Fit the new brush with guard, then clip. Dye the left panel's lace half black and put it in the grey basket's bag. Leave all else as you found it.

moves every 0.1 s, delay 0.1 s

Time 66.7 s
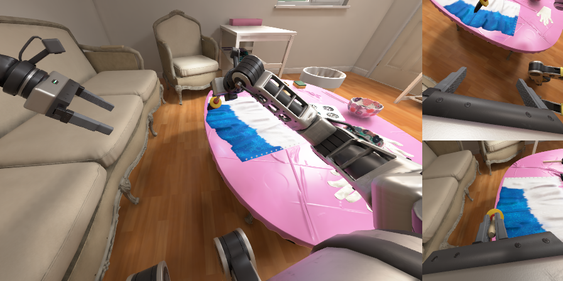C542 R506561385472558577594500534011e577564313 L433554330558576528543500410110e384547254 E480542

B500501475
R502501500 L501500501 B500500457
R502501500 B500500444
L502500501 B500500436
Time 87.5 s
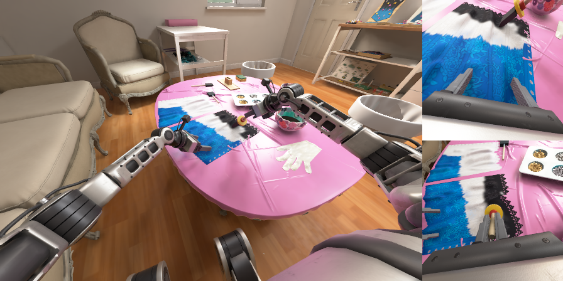C542 R542589391461571558580496559011e599563298 L490614370559562551565500424085e431572276 E480542

R517504475493500496500
R518504475493499496500
R517503477494499496500
R511504484495500497500
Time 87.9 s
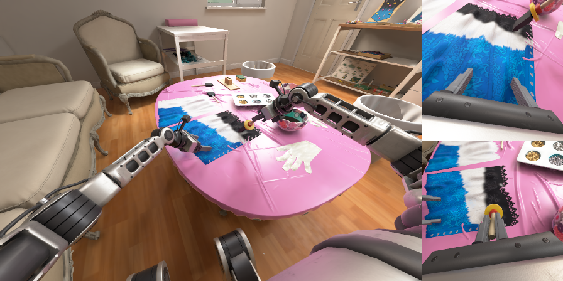C542 R548589381463575554580496560011e607557292 L490614370559562551565500424085e431572276 E480542

R504503493
R497492500
R490482504
R475485514502500501500
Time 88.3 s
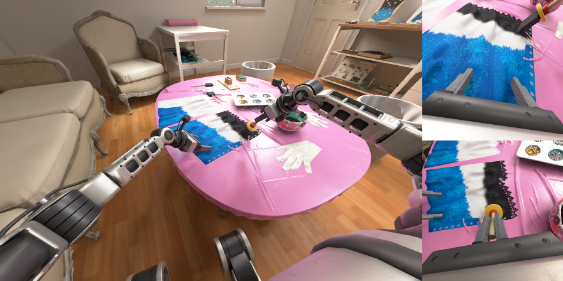C542 R549586379465578551580497560011e609554291 L490614370559562551565500424085e431572275 E480542

R461497523505500503500
R454504527505501504500
R453503528505501504500
R453504528506500504500
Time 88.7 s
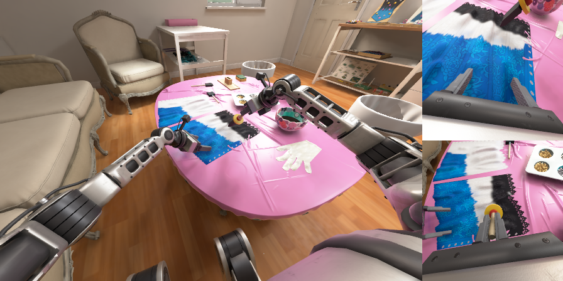C542 R535584387462574555580497560011e597562301 L490614370559562551565500424085e431572275 E480542

R453504528506500504500
R454504528506501504500
R455505528506501504500
R460510531505501503500
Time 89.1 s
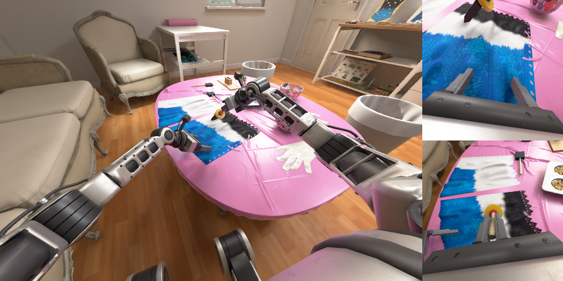C542 R512585400458567562581496559011e580567310 L490614370559562551565500424085e431572275 E480542

R467515532505501503500
R479521525
R491523515502500501500
R498516507
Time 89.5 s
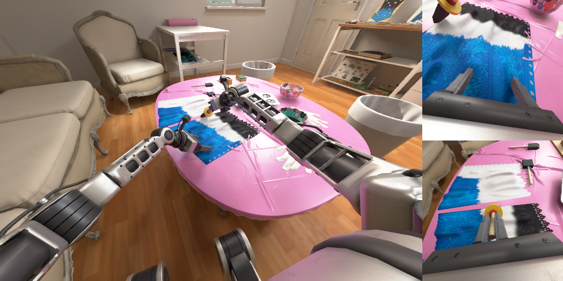C542 R500590411456562565581496558011e563568316 L490614370559562551565500424085e431572275 E480542

R503509500
R511505488497500499500
R521503476495500497500
R527501470494500496500
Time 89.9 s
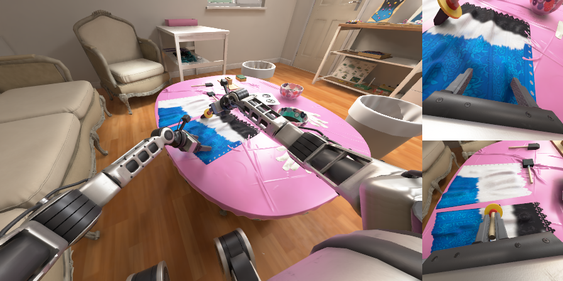C542 R502593409456561566581496558011e564570315 L490614370559562551565500424085e431572275 E480542

R527501469493500496500
R527502469493500496500
R527502469493500496500
R527502469493499495500
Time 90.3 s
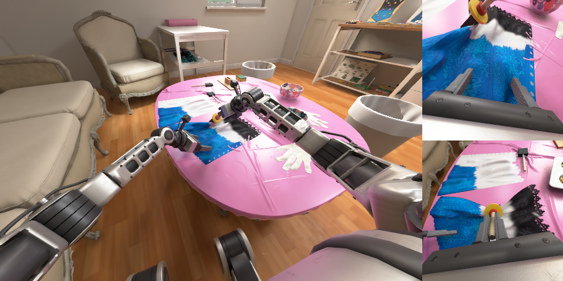C542 R512591397459567562581496558011e578570309 L490614370559562551565500424085e431572276 E480542

R525502471493499495500
R516503481
R507501492496500498500
R501485497497501499500
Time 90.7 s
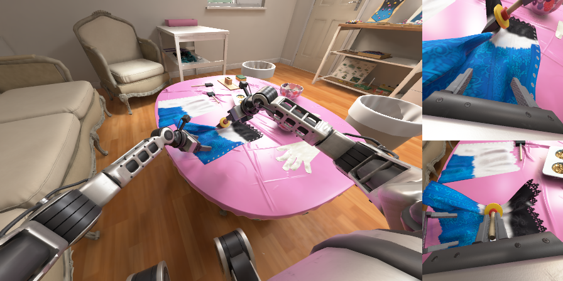C542 R520590387461571558580496559011e589568304 L490614370559562551565500424085e431572276 E480542

R498466498498502500500 L498507498
R492452499501505503500 L498495498
R486451499503507505500 L498481498
R481457499505510506500 L499468500
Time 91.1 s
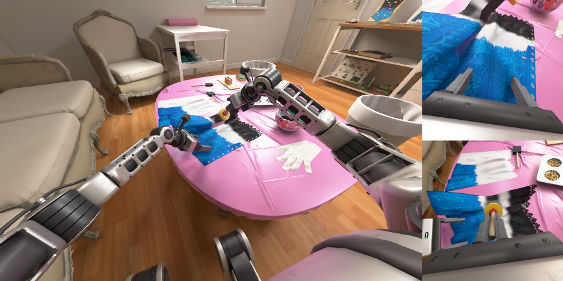C542 R518575386462571560583498555011e588564307 L490612369559564550565500424085e430572275 E480542

R479466500507512506500 L498465499
R478477500508514505500 L493466496
R479485500509514504500 L489468493e480488499
R487492500506509503500 L483470489499503501500
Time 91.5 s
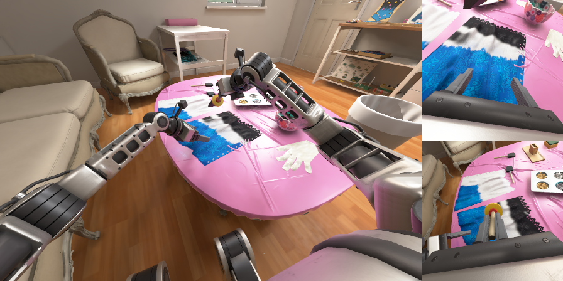C542 R509562386469561573592500539011e580563312 L488597368558564550565500424085e425568276 E480542

R496497500 L478471484499505502500
L472472480499507503500
L467473477498507503500
R500501500 L464474475498507503500
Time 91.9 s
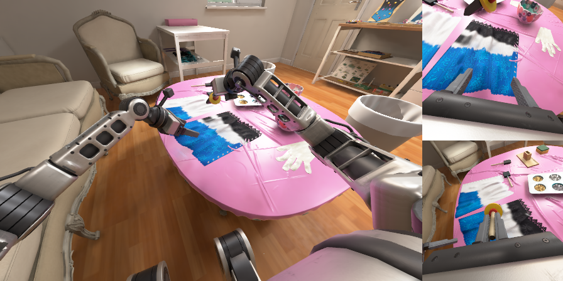C542 R507561386472558577594500534011e576565313 L477585361559567545559501420085e414564274 E480542

L463475474498507503500
L463474474498507503500
L462473474498507503500e473484486
L462474474498507503500e475483486
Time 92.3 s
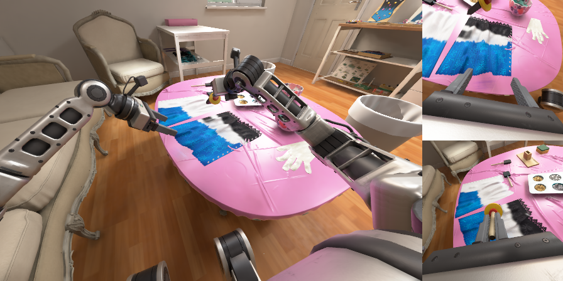C542 R507561386472558577594500534011e576565313 L462574350560571537551501414085e401559268 E480542

L462474475498507502500e478484486
L463474474498507502500
L462474474498507503500
L462473474498507503500
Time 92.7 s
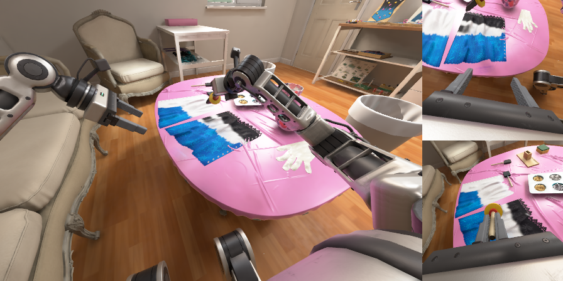C542 R507561386472558577594500534011e576565313 L445562339561574529542501409085e391552261 E480542

L465475476497507503500
L478485485
hold
hold
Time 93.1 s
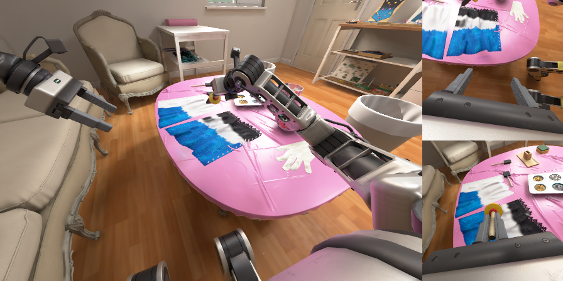C542 R507561386472558577594500534011e576565313 L433554330560577523535500406085e386546256 E480542

hold
L500500501
hold
B500500504
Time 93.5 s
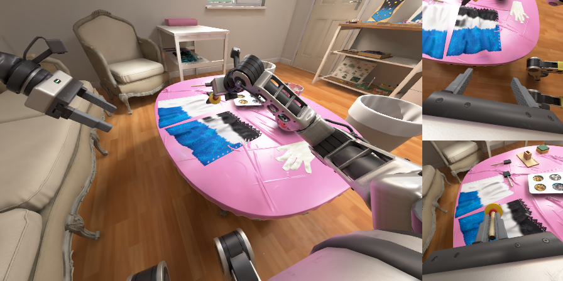C542 R507561386472558577594500534011e576565313 L433554331560577523536500407085e386546257 E480542

B500500515
B500500531
R499500500 L499500499 B500500546
R498500500 B500500558
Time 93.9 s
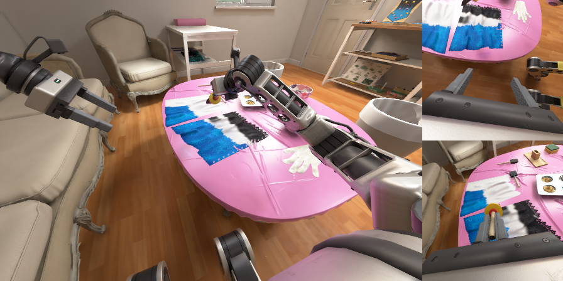C542 R506561386472558577594500534011e578565312 L433554331560577523536500407085e386546259 E480542

L499500499 B500500566
R499499500501500500500 B500500569
B500500568
B500500564
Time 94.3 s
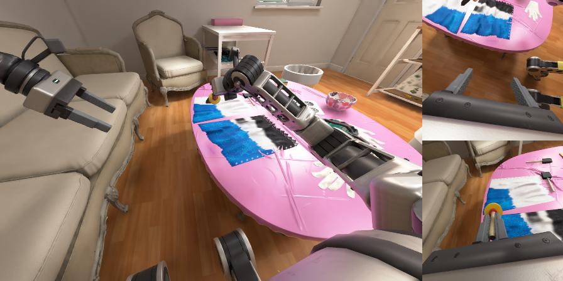C542 R506561386472557577594500534011e576565313 L433554330560577523536500407085e385546256 E480542

B500500555
B500500542
R501500500 B500500527
R502500500 L501500501 B500500512
